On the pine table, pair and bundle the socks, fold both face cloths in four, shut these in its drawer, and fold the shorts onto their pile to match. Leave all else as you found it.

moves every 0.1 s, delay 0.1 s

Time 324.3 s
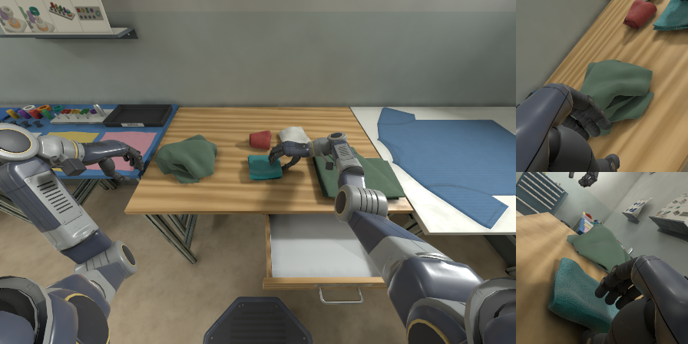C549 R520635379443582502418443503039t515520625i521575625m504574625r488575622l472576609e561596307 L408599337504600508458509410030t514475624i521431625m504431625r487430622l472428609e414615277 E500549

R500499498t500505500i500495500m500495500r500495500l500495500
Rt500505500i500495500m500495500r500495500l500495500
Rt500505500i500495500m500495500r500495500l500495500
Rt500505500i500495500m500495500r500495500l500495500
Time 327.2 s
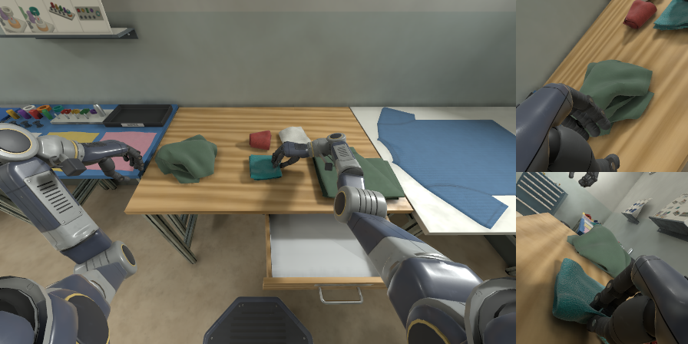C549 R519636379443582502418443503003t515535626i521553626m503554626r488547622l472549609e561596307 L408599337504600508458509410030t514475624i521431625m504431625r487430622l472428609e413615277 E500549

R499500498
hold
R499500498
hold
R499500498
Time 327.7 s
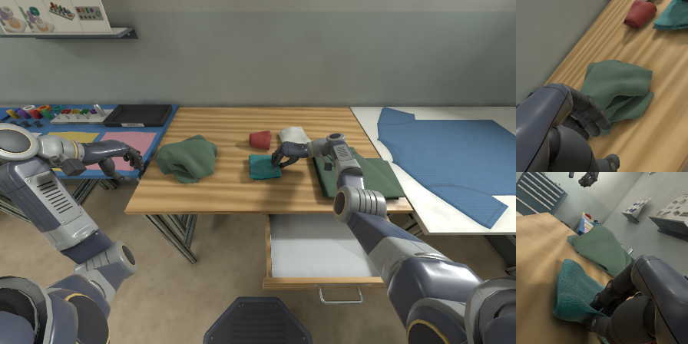C549 R518636379443582502418443503003t515535626i521553626m503554626r488547622l472549609e560596307 L408599337504600508458509410030t514475624i521431625m504431625r487430622l472428609e413615277 E500549

hold
R499500498
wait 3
R499495499
R499489499
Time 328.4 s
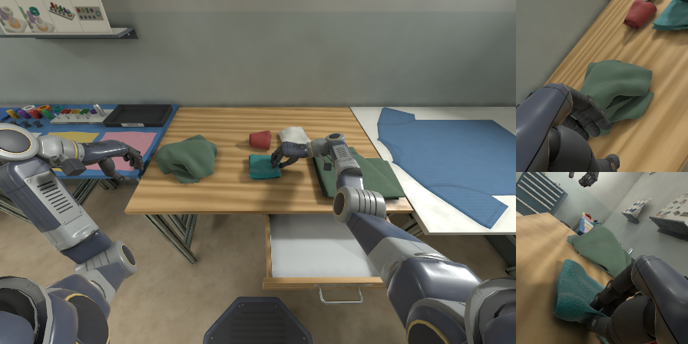C549 R518636379443582502418443503003t515535626i521553626m503554626r488547622l472549609e560596307 L408599337504600508458509410030t514475624i521431625m504431625r487430622l472428609e413615277 E500549

R498481498
R497474498
R496471498
R494470497500500499500
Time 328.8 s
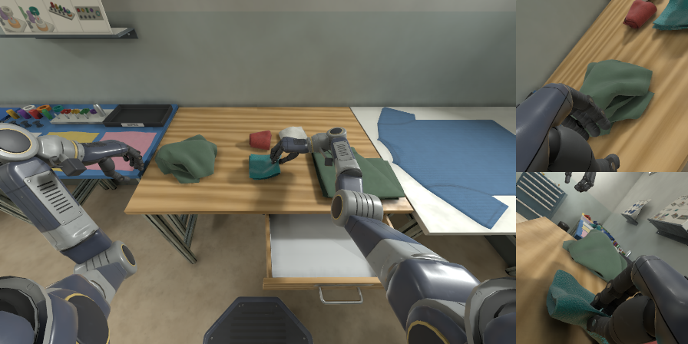C549 R517628378443582502418443503003t515535626i521553626m503554626r488547622l472549609e559598305 L408599337504600508458509410030t514475624i521431625m504431625r487430622l472428609e414615277 E500549

R493471494500500498500
R492474493
R494480494500500499500
R496487495
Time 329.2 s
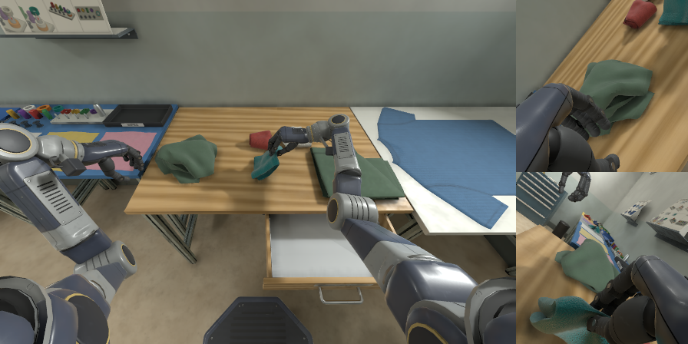C549 R514616377445583502417445503003t515535626i521553626m503554626r488547622l472549609e556600304 L408599337504600508458509410030t514475624i521431625m504431625r487430622l472428609e414615277 E500549

R498493497
hold
hold
hold
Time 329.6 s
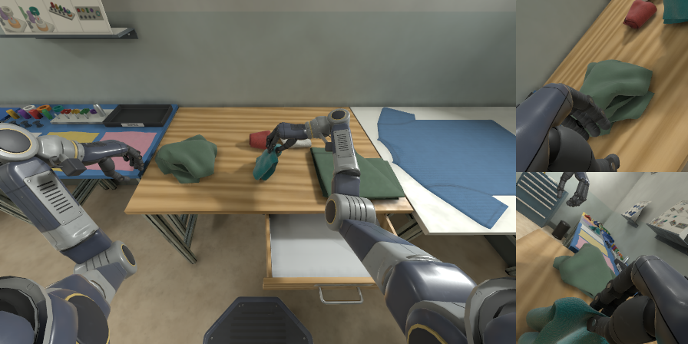C549 R513612376445584502416445503003t515535626i521553626m503554626r488547622l472549609e555601304 L408599337504600508458509410030t514475624i521431625m504431625r487430622l472428609e414615277 E500549

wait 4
R501497499 L501497499
R501490499e502489501 L501490499e498490500
R501481498e502480501 L501481499e498482499
R501476498e501476501 L500476498e499477501
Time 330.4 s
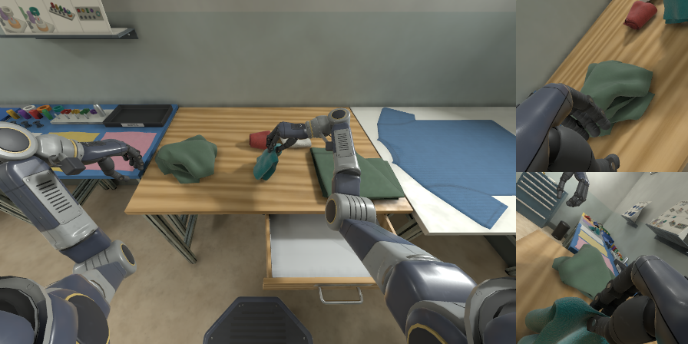C549 R513612376445584502416445503003t515535626i521553626m503554626r488547622l472549609e556600304 L409599337504600508458509409030t514475624i521431625m504431625r487430622l472428609e413615277 E500549

R500475498e501476502 L500475498e499477503
R500476499e500477502 L501477499e499478502
R500482499e500478501 L501482499e501481499
R500490499e500484500 L501489499e502487497
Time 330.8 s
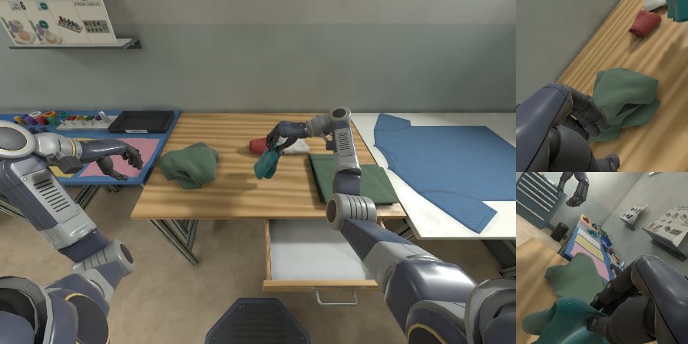C549 R513611376445584502416445503003t515535626i521553626m503554626r488547622l472549609e556600304 L408598337504600508458509409030t514475624i521431625m504431625r487430622l472428609e413614278 E500549

hold
hold
hold
hold
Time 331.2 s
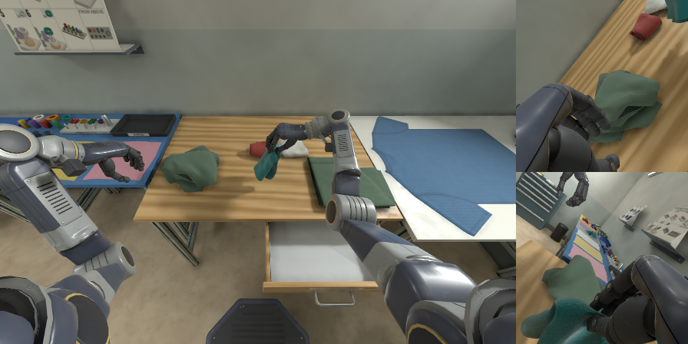C549 R513613376445584502416445503003t515535626i521553626m503554626r488547622l472549609e556601304 L409599337504600508458509410030t514475624i521431625m504431625r487430622l472428609e413615277 E500549

hold
hold
R501499498
R501499495500500499500
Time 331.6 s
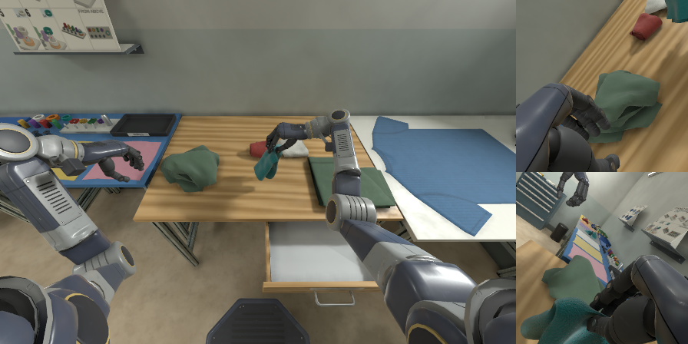C549 R513612376445584502416445503003t515535626i521553626m503554626r488547622l472549609e556601304 L409599337504600508458509410030t514475624i521431625m504431625r487430622l472428609e413615277 E500549

R501499490
R502499481500500499500
R503499471500500498500
R503500465500501497500
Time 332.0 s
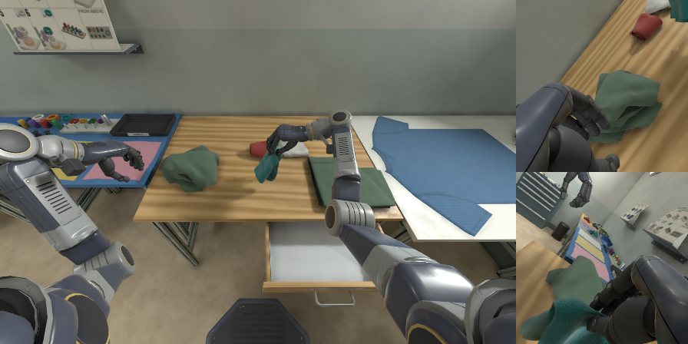C549 R513612371446584502416446503003t515535626i521553626m503554626r488547622l472549609e556605301 L409599337504600508458509410030t514475624i521431625m504431625r487430622l472428609e413615276 E500549

R502501462500501497500
R503502462500500498500
R503502462499500498500
R503502462499501497500
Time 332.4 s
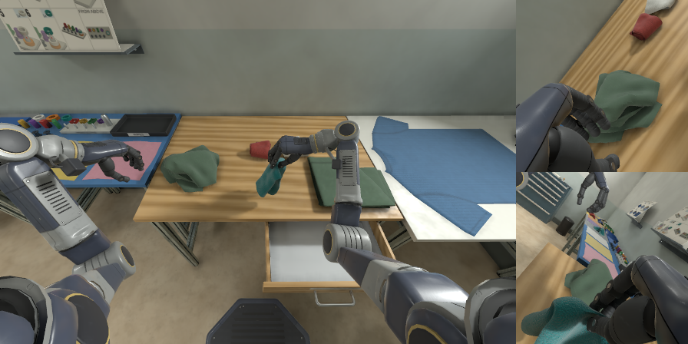C549 R514613354451587503413450504003t515535626i521553626m503554626r488547622l472549609e555619287 L409599337504600508458509410030t514475624i521431625m504431625r487430622l472428609e413615277 E500549

R503503461500501497500
R503504460500500498500
R503504458499499498500
R503506456499499498500
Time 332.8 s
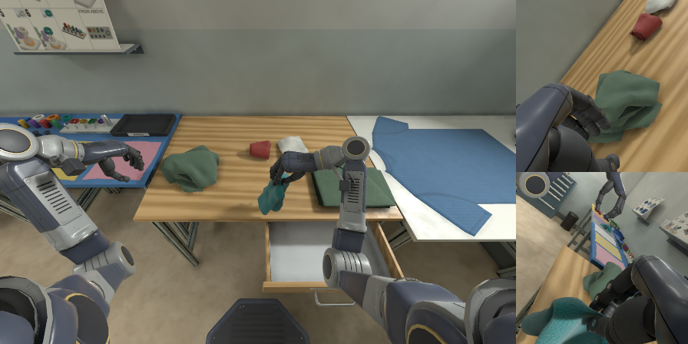C549 R516615336454589504411454506003t515535626i521553626m503554626r488547622l472549609e554626274 L409599337504600508458509410030t514475624i521431625m504431625r487430622l472428609e413615277 E500549

R503508456
R503509458499500499500
R503510462499500498500
R503512469500499498500
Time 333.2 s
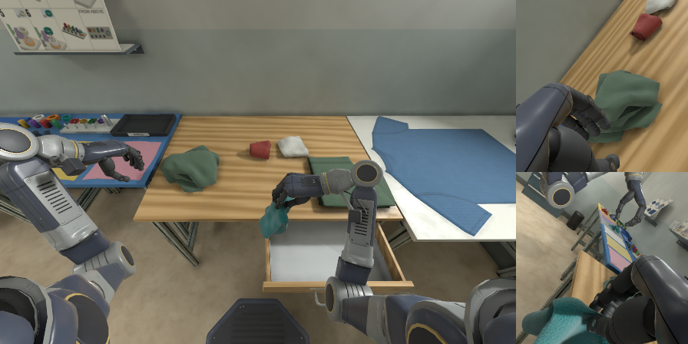C549 R517618320456590503411456506003t515535626i521553626m503553626r488547622l472549609e554631262 L409599337504600508458509410030t514475624i521431625m504431625r487430622l472428609e413615277 E500549

R503515477500499498500
R503521484
R504529489
R504531493
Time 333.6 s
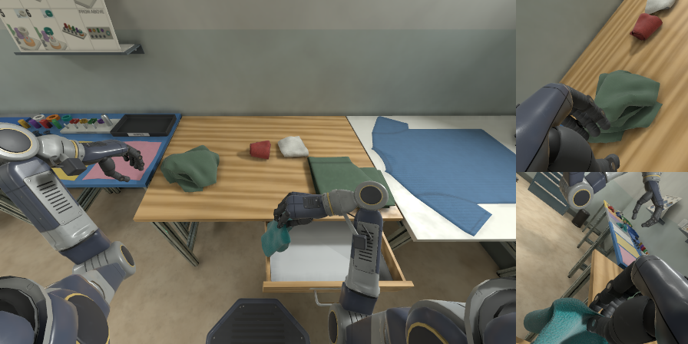C549 R518626309458591503409458505003t515535626i521553626m503553626r488547622l472549609e553633249 L409599337504600508458509410030t514475624i521431625m504431625r487430622l472428609e413615277 E500549

R503524496
R502515498
hold
hold
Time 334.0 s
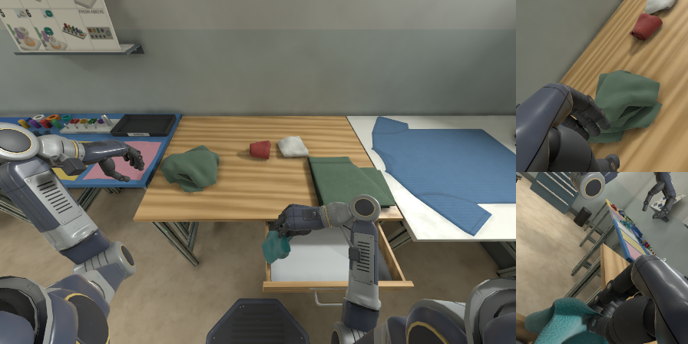C549 R519637307458591503409458505003t515535626i521553626m503553626r488547622l472549609e552633241 L409599337504600508458509410030t514475624i521431625m504431625r487430622l472428609e413615277 E500549

hold
hold
hold
hold
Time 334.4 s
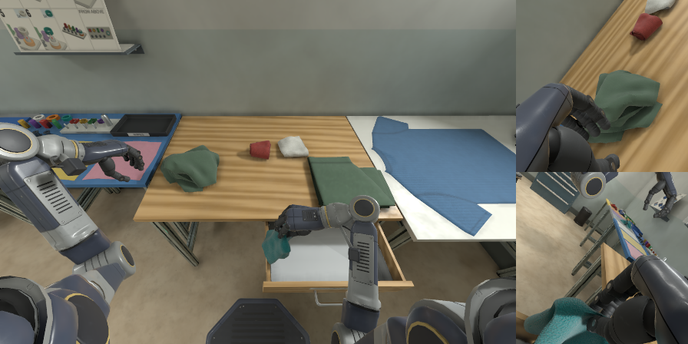C549 R519637307458591503409458505003t515535626i521553626m503553626r488547622l472549609e552633241 L409599337504600508458509410030t514475624i521431625m504431625r487430622l472428609e413615277 E500549

hold
hold
hold
hold
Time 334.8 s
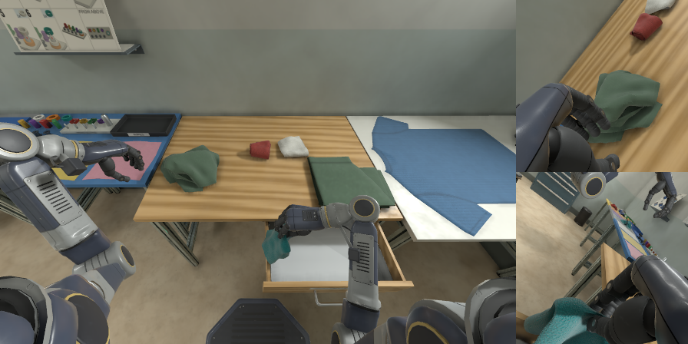C549 R519637307458591503409458505003t515535626i521553626m503553626r488547622l472549609e552633241 L409599337504600508458509410030t514475624i521431625m504431625r487430622l472428609e413615277 E500549

hold
hold
hold
hold
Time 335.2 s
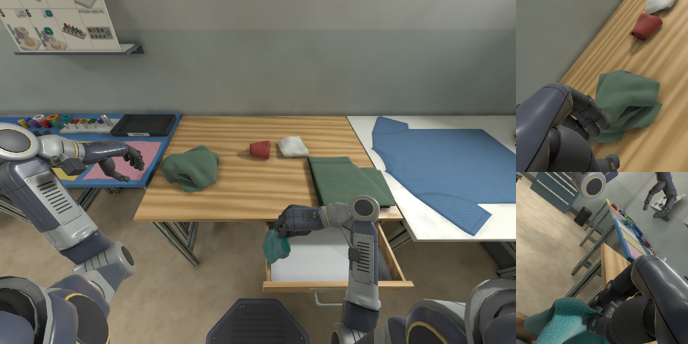C549 R519637307458591503409458505003t515535626i521553626m503553626r488547622l472549609e552633241 L409599337504600508458509410030t514475624i521431625m504431625r487430622l472428609e413615277 E500549

hold
hold
hold
R504502499
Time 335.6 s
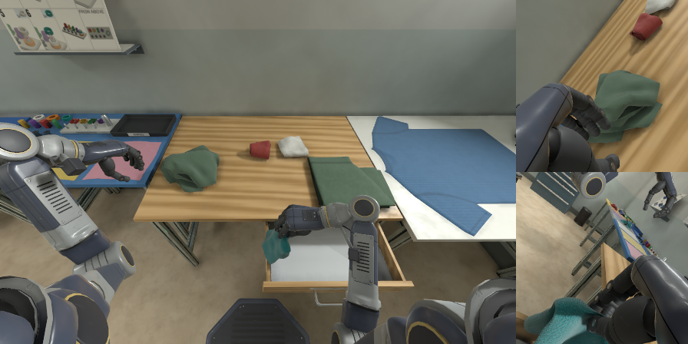C549 R519637307458591503409458505003t515535626i521553626m503553626r488547622l472549609e552633241 L409599337504600508458509410030t514475624i521431625m504431625r487430622l472428609e413615277 E500549

R508505499
R511509499500499501500
R513514500500499502500
R511518500
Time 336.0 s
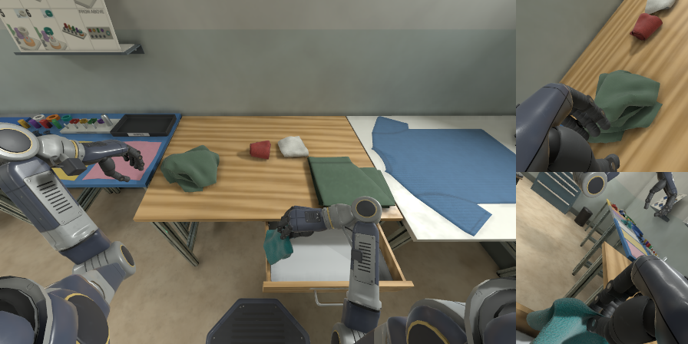C549 R523640307457590502410457505003t515535626i521553626m503553626r488547622l472549609e552633241 L409599337504600508458509410030t514475624i521431625m504431625r487430622l472428609e413615277 E500549

R508521499500499501500
R506522498
R507521499
R511519499
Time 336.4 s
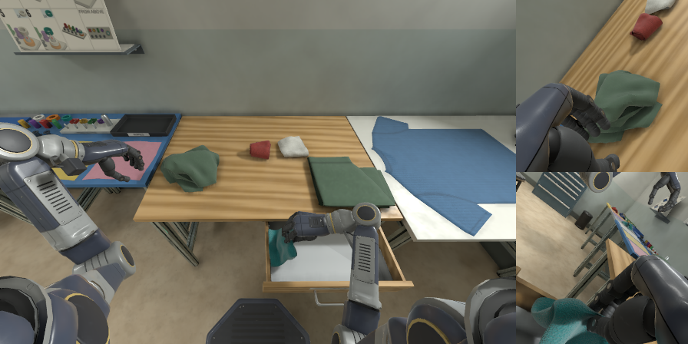C549 R525648307456590502411455504003t515535626i521553626m503553626r488547622l472549609e552633239 L409599337504600508458509410030t514475624i521431625m504431625r487430622l472428609e413615277 E500549

R514517499
R516516499500500501500
R518515500
R518514500
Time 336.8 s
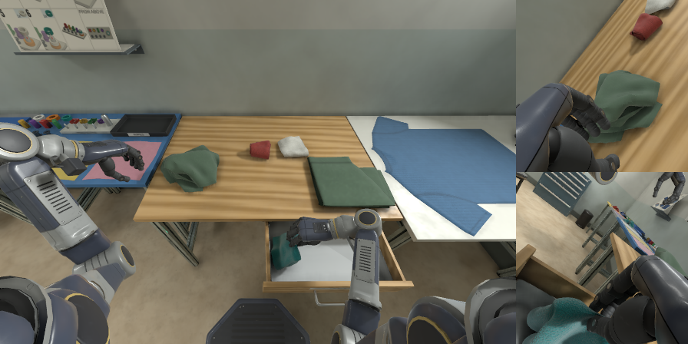C549 R532657307455589502411454504003t515535626i521553626m503553626r488547622l472549609e551633240 L409599337504600508458509410030t514475624i521431625m504431625r487430622l472428609e413615277 E500549

R516513499
R513509499
R508505499
R504502499
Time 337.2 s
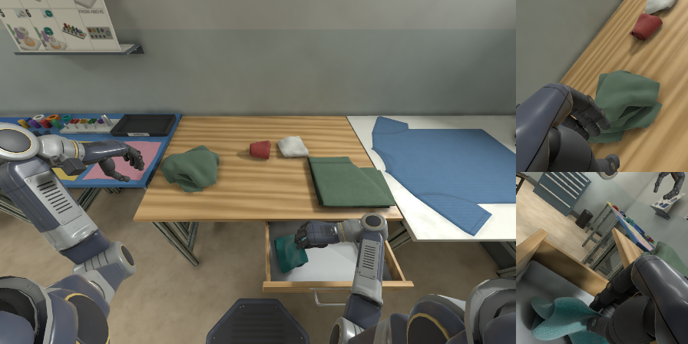C549 R538662307454589502411454504003t515535626i521553626m503553626r488547622l472549609e552633242 L409599337504600508458509410030t514475624i521431625m504431625r487430622l472428609e413615277 E500549

R502501499
hold
hold
R502502499500501499500
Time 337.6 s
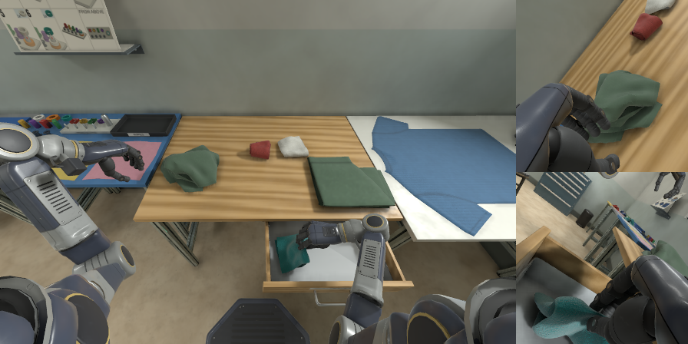C549 R539663307455589502411455504003t515535626i521553626m503553626r488547622l472549609e552633243 L409599337504600508458509410030t514475624i521431625m504431625r487430622l472428609e413615277 E500549

R505504499
R509508499501502500500
R512511499501502500500
R513513499500502500500
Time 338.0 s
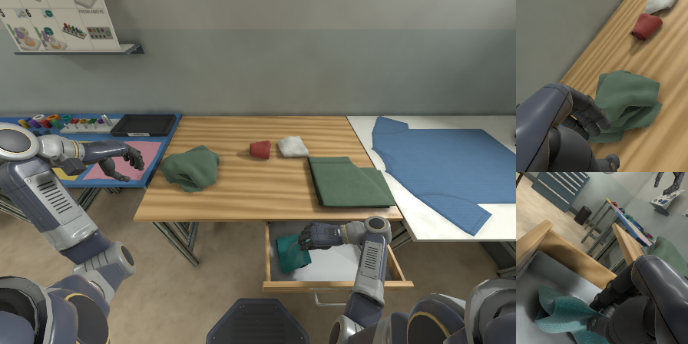C549 R542666307455589503411455506003t515535626i521553626m503553626r488547622l472549609e552633243 L409599337504600508458509410030t514475624i521431625m504431625r487430622l472428609e413615277 E500549

R513514499500503500500
R512514499500503500500
R511515499500502500500
R510515499500502500500
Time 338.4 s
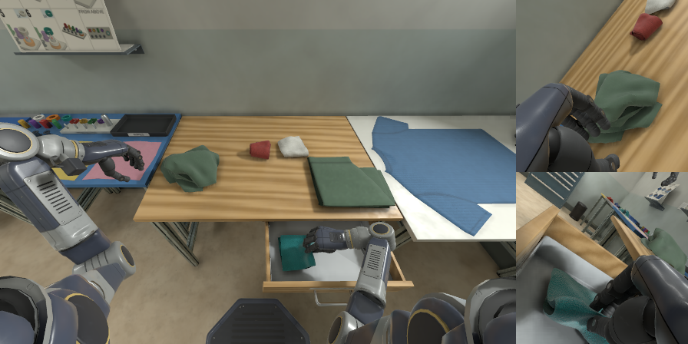C549 R548673307455589505411455510003t515535626i521553626m503554626r488547622l472549609e552633245 L409599337504600508458509410030t514475624i521431625m504431625r487430622l472428609e413615277 E500549

R509514499500502501500
R508511499
R505507500501501500500
R502504500
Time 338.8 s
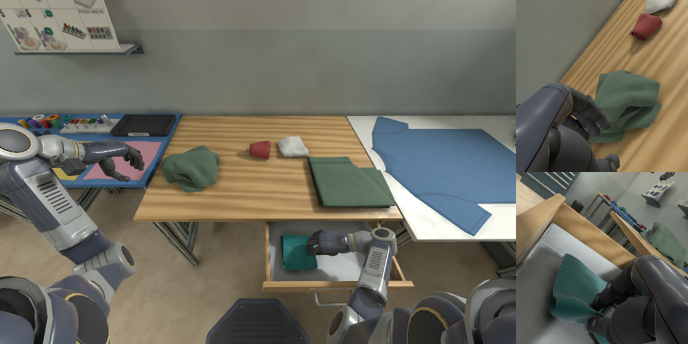C549 R551678307454588506412453511003t515535626i521553626m503554626r488547622l472549609e553633247 L409599337504600508458509410030t514475624i521431625m504431625r487430622l472428609e413615277 E500549

hold
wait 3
Rt504537482i498480491m501490495r499502500l499502500
Rt502518492i500497498m501501498r499507500l498510501
Rt500495498i500512499m501511499r500517500l499517501
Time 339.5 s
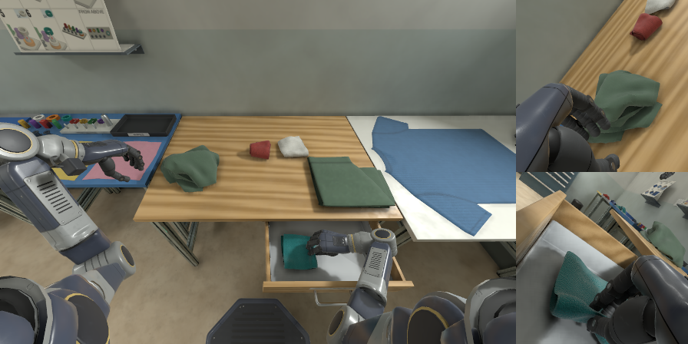C549 R551678307454588507412453511003t515535626i521553626m503554626r487548622l472550609e553633247 L409599337504600508458509410030t514475624i521431625m504431625r487430622l472428609e413615277 E500549

Rt500487499i499517499m501516500r500518500l500518500
Rt500485499i499517498m501516500r501513500
Rm500509500r500509500l501508499
Rt500497500i500504500m500503500r500506500l501505500
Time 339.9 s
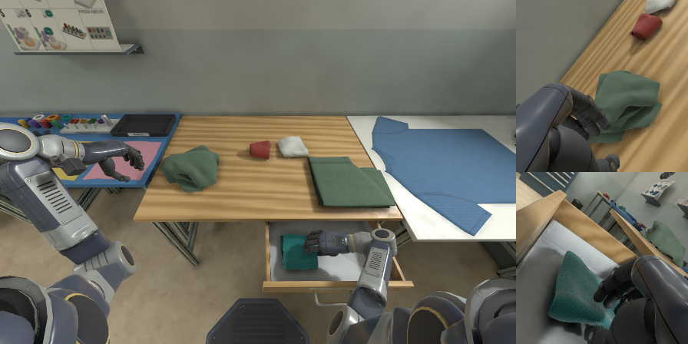C549 R551679307454589507412454511036t515521624i521572625m504572625r488568622l472570609e553633247 L409599337504600508458509410030t514475624i521431625m504431625r487430622l472428609e413615277 E500549

Ri500499501
hold
Rt500501500m500499500
hold
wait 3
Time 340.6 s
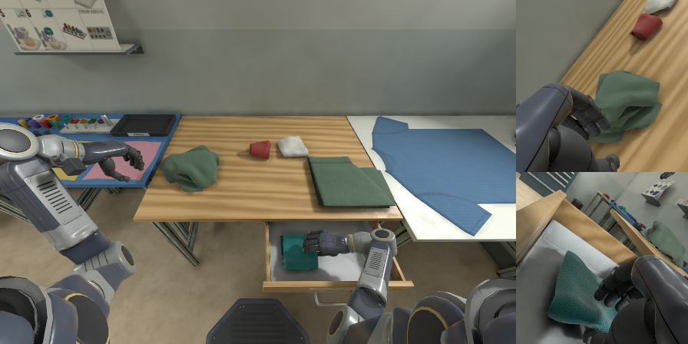C549 R551679307454589507412454511034t515522624i521571626m504571625r487572622l472574610e553633247 L409599337504600508458509410030t514475624i521431625m504431625r487430622l472428609e413615277 E500549

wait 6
R504499499
R509499498500500499500
R514498497
R517495497499500498500
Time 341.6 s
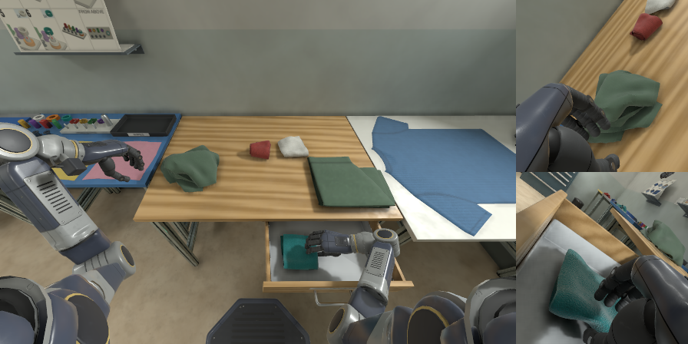C549 R554678307455589507412454511034t515522624i521571626m504571625r487572622l472574610e553633248 L409599337504600508458509410030t514475624i521431625m504431625r487430622l472428609e413615277 E500549

R517491498499501497500e506500502
R514486498499502497500e509500494
R510481498500503496500e509500489
R507477498500503497500e509500487
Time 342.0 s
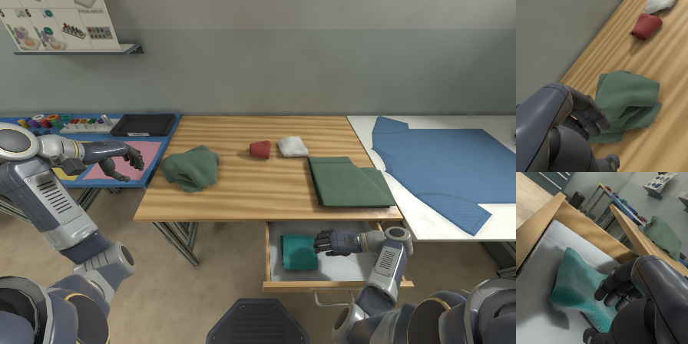C549 R561674306459591506410459514034t515522624i521571626m504571625r487572622l472574610e556633248 L409599337504600508458509410030t514475624i521431625m504431625r487430622l472428609e413615277 E500549

R505475498499503497500e510500488 L500500499
R503477498499502498500e509500490
R502481499500502499500e508499493
R501489499e505499496
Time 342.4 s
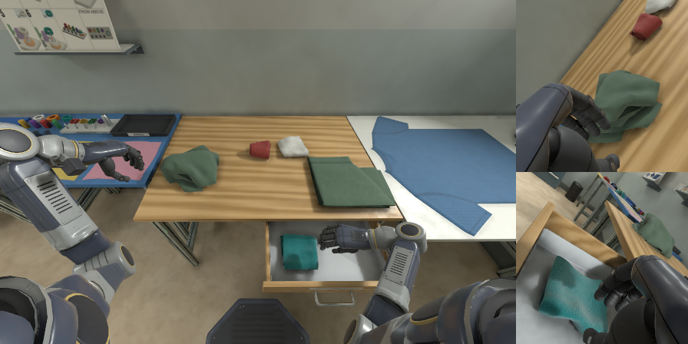C549 R563663306463593507409462518034t515522624i521571626m504571625r487572622l472574610e560633243 L408599337504600508458509410030t514475624i521431625m504431625r487430622l472428609e413615277 E500549

R500496499500500500500
hold
hold
hold
hold
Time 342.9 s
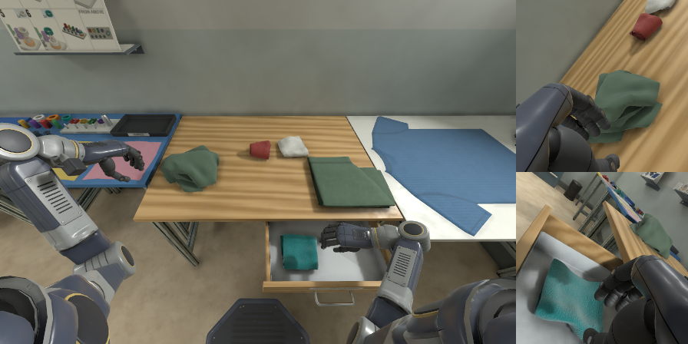C549 R563661306464593508409463519034t515522624i521571626m504571625r487572622l472574610e561633242 L408599337504600508458509410030t514475624i521431625m504431625r487430622l472428609e413615277 E500549

R500494499500502500500t500492500i500509500m500509500r500509500l500509500
R500486499500505501500t500490500i500511500m500510500r500511500l500511500
R499476500501509501500i500509500
R498469502501512501500
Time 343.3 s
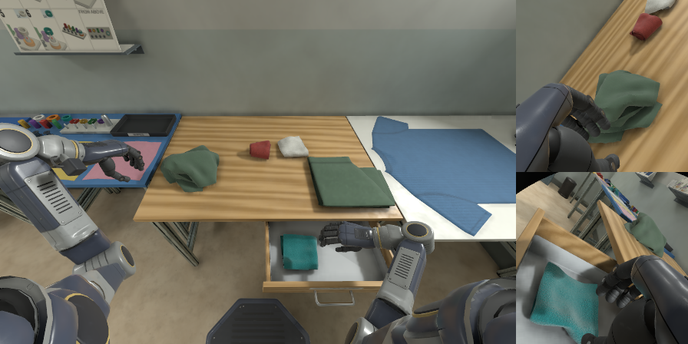C549 R562655306464593511411462525052t515513624i521581626m504581625r487581622l472584610e558633241 L408599337504600508458509410030t514475624i521431625m504431625r487430622l472428609e413615277 E500549

R497467503501513502500m500501500
R497468505501514502500
R497472506501514502500
R497475507501514502500
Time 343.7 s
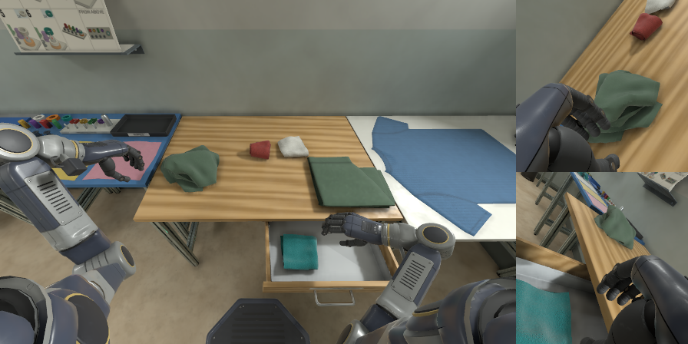C549 R561643308465592519418460541055t515512624i521582626m504581625r487582622l472584610e555633241 L408599337504600508458509410030t514475624i521431625m504431625r487430622l472428609e413615277 E500549

R496479509501514502500
R495483512501514502500
R496485517502514502500
R495485523502514501500
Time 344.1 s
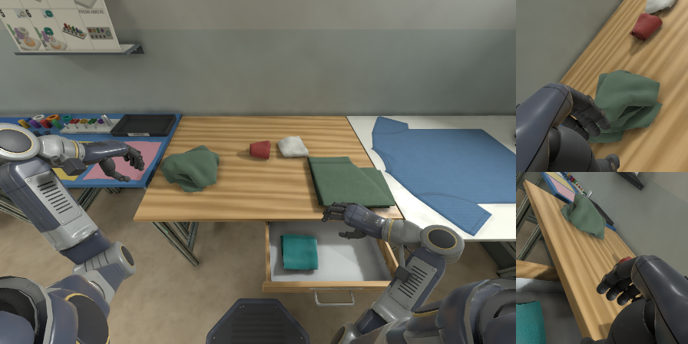C549 R559634314467590527430457557055t515512624i521582626m504581625r487582622l472584610e551633240 L408599337504600508458509410030t514475624i521431625m504431625r487430622l472428609e413615277 E500549

R494486528502514501500
R494487532502515501500
R494489536502515501500
R493490539502514501500
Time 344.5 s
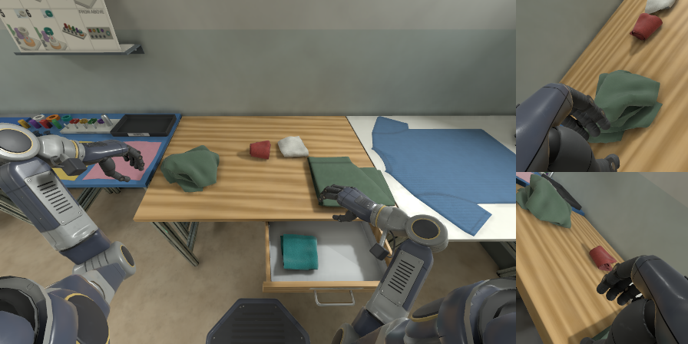C549 R557628328473589536445455570055t515512624i521582626m504581625r487582622l472584610e551633239 L408599337504600508458509410030t514475624i521431625m504431625r487430622l472428609e413615277 E500549

R493492541502514501500e520500504
R493493543503514501500
R494496542503515501500
R493499542503514501500
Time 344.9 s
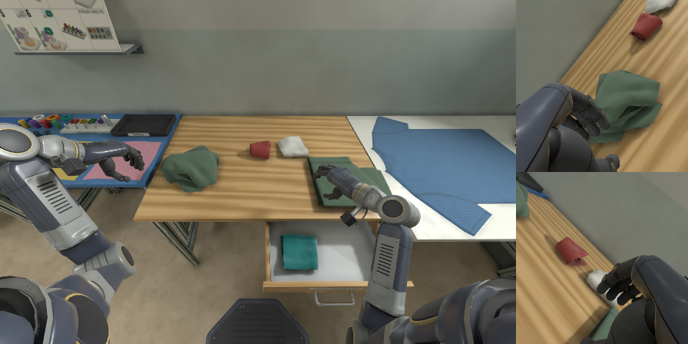C549 R554624347479588543462452579055t515512624i521582626m504581625r487582622l472584610e560633242 L408599337504600508458509410030t514475624i521431625m504431625r487430622l472428609e413615277 E500549

R493501543503513500500
R492503545502512500500
R491506547503512500500
R492508549503512500500
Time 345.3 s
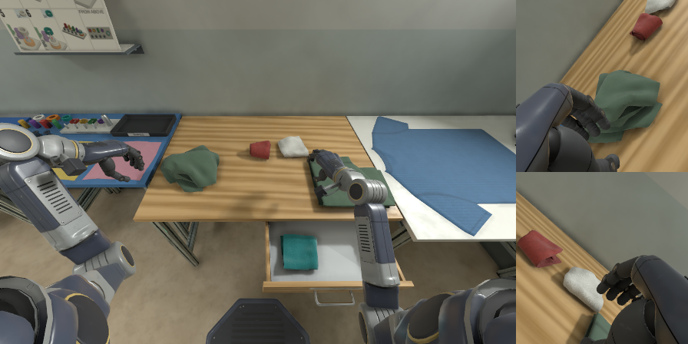C549 R551625367487586549479450584055t515512624i521582626m504581625r487582622l472584610e570631251 L408599337504600508458509410030t514475624i521431625m504431625r487430622l472428609e413615277 E500549

R492509549503511500500
R492510547503510500500
R493508536502508500500
R496506524502505499500
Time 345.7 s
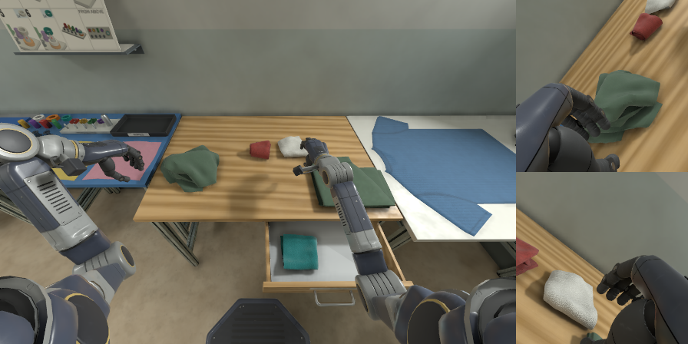C549 R547629388495585553492447584055t515512624i521582626m504581625r487582622l472585610e573627266 L408599337504600508458509409030t514475624i521431625m504431625r487430622l472428609e413615277 E500549

R500503512501503499500
hold
hold
hold
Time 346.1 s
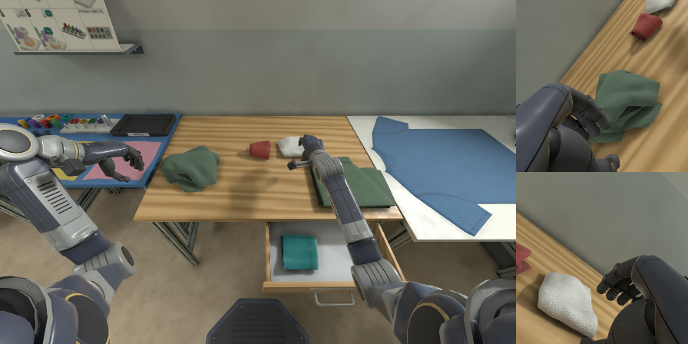C549 R546630393497584554495446584055t515512624i521582626m504581625r487582622l472584610e571625272 L408599337504600508458509410030t514475624i521431625m504431625r487430622l472428609e413615277 E500549

R500505504501500500500
R500511509
R500517514501501500500
R500522518502501500500
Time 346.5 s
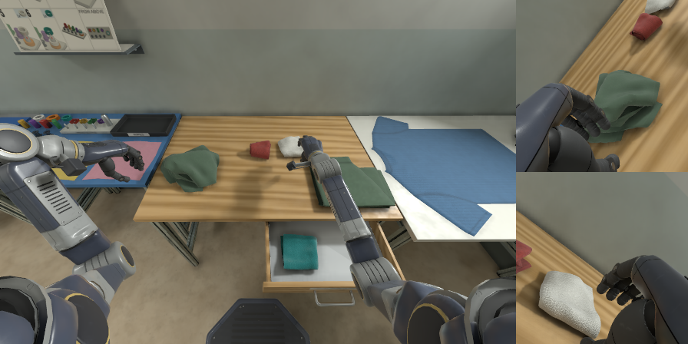C549 R546634396497584554495445584055t515512624i521582626m504581625r487582622l472584610e571625273 L408599337504600508458509410030t514475624i521431625m504431625r487430622l472428609e413615277 E500549

R500522519503501500500
R501521516
R500519512502500500500
R500517510
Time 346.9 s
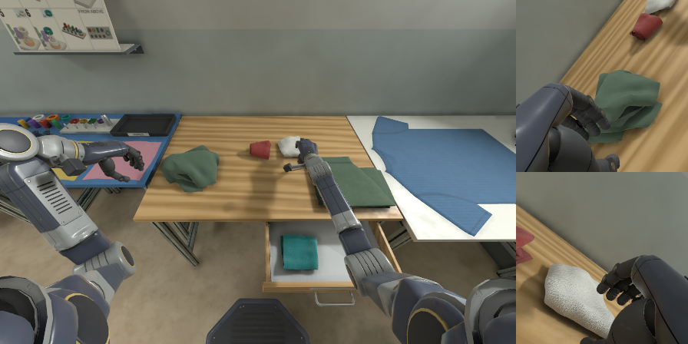C549 R546644404498582557496443582055t515512624i521582626m504581625r487582622l472584610e568623277 L408599337504600508458509410030t514475624i521431625m504431625r487430622l472428609e413615277 E500549

R501513509501501500500
R501509509501501500500
R500505509501500500500
R500502510
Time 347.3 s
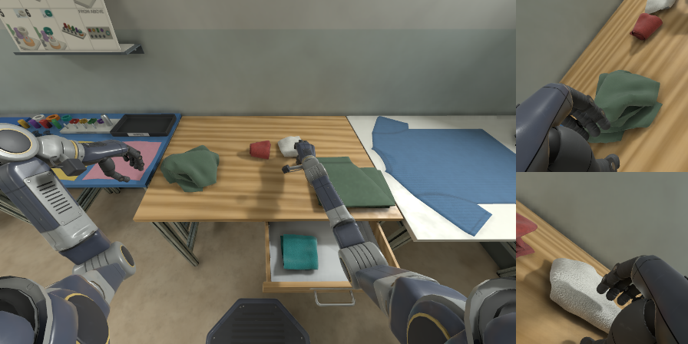C549 R546649409498581558496442581054t515513624i521582626m504581625r487582622l472584610e565622281 L408599337504600508458509410030t514475624i521431625m504431625r487430622l472428609e413615277 E500549

R501502510
R501502509t500498501
R502502507
R502502504t500497501
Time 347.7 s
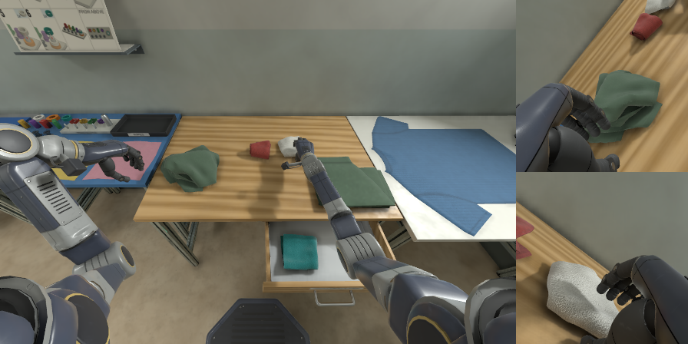C549 R546649414498581558496442581053t515514625i521582626m504581625r487582622l472584610e563618287 L409599337504600508458509410030t514475624i521431625m504431625r487430622l472428609e413615277 E500549

R502502502t500496500
Rt500496500
Rt500496500
Rt500496500
Rt500502500i500496500m500496500r500496500l500497500
Rt500504500i500495500m500495500r500495500
